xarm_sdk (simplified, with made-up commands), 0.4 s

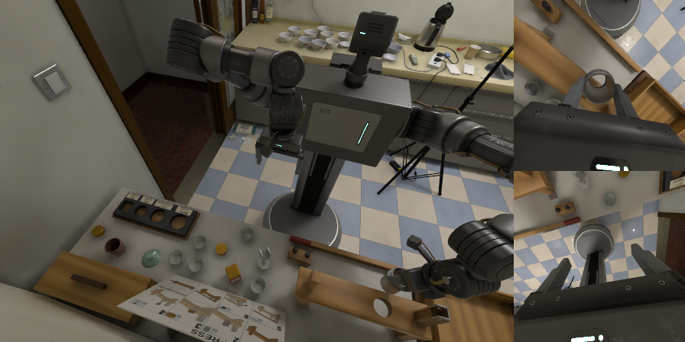R 353 -157 385, 0 0 -100, 0 -100 0, 110. L 512 259 233, -20 -12 -97, -49 87 -1, 51. Base. Camera 812 -74 924, -60 -20 -78, -32 95 1
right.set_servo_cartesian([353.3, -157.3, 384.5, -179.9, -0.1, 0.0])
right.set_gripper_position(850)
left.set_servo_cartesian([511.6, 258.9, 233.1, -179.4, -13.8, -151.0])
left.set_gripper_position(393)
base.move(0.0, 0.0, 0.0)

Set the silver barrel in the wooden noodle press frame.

right.set_servo_cartesian([353.2, -157.7, 384.5, -179.9, -0.1, 0.0])
left.set_servo_cartesian([570.9, 255.7, 233.5, -179.9, -14.9, -129.7])
left.set_gripper_position(316)
base.move(0.1, 0.0, 0.0)
